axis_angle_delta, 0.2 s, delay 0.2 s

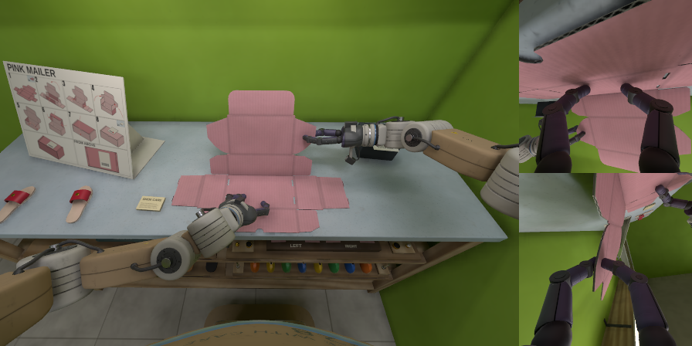R 572 -140 126, 22 95 -23, -89 29 34, 0, tips 0 -15 145, 0 -1 143. L 422 19 17, 70 -29 -66, 38 93 0, 46, tips 0 31 146, 0 -31 146. Base. Head 0 50. Camera 98 -1 531, 64 0 -77, 0 -100 0

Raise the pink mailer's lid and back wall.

right position: 0.4 -2.8 0.1; rotation: 0.28 0.90 -0.33 1.9; gripper: 2.7; thumb: 0.0 -1.7 0.0; index: 0.0 2.5 0.2
left position: -0.1 0.1 -1.0; rotation: 0.62 0.76 0.19 1.0; gripper: 5.0; thumb: 0.0 0.0 0.1; index: 0.0 -0.4 0.1
base: 0.0 0.0 0.0
